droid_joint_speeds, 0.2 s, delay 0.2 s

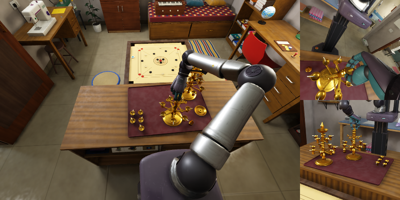R joints 46 66 59 78 150 -93 46, 487 -78 1061, 0 -1 -100, -85 52 0, 20, tips 15 29 124, 24 64 125, 6 65 124, -10 42 56, -22 41 51. Torso joints 841. Base. Head -6 54. Camera 16 145 1717, 58 -6 -82, -10 -100 0

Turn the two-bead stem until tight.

[0.74, 0.19, 0.49, 0.67, -0.38, 1.10, 1.82, 0.95, 0.000, 0.000, 0.000, 0.000, 0.000, 0.000, 0.000, 0.000, 0.000, 0.000, 0.000, 0.000, 0.000, 0.000, 0.000, -0.003, 0.000, 0.000, 0.00, 0.00, 0.00]
